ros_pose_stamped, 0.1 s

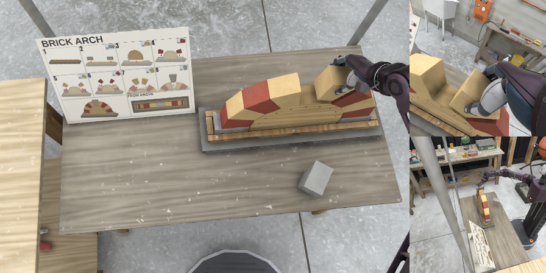R 649 -190 1059, -4 33 -94, 99 13 0, 49, tips 12 9 104, 17 70 105, 3 70 105, -11 70 102, -24 70 92. Base. Camera 218 129 1873, 32 1 -95, 2 -100 0
pose: {position: {x: 0.6489, y: -0.1897, z: 1.0590}, orientation: {x: -0.649, y: -0.741, z: -0.113, w: 0.128}}
gripper: {position: 0.0486}
thumb: {thumb_x: 0.0116, thumb_y: 0.0085, thumb_z: 0.1044}
index: {index_x: 0.0166, index_y: 0.0696, index_z: 0.1052}
middle: {middle_x: 0.0029, middle_y: 0.0699, middle_z: 0.1051}
ring: {ring_x: -0.0108, ring_y: 0.0700, ring_z: 0.1021}
little: {little_x: -0.0238, little_y: 0.0700, little_z: 0.0916}
base: {forward: 0.0000, left: 0.0000, turn_left: 0.000}

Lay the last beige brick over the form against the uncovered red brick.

pose: {position: {x: 0.6481, y: -0.1912, z: 1.0547}, orientation: {x: -0.649, y: -0.741, z: -0.116, w: 0.128}}
gripper: {position: 0.0341}
thumb: {thumb_x: 0.0144, thumb_y: 0.0525, thumb_z: 0.0894}
index: {index_x: 0.0168, index_y: 0.0440, index_z: 0.0994}
middle: {middle_x: 0.0036, middle_y: 0.0564, middle_z: 0.1020}
ring: {ring_x: -0.0100, ring_y: 0.0637, ring_z: 0.1014}
little: {little_x: -0.0240, little_y: 0.0680, little_z: 0.0919}
base: {forward: 0.0000, left: 0.0001, turn_left: 0.000}
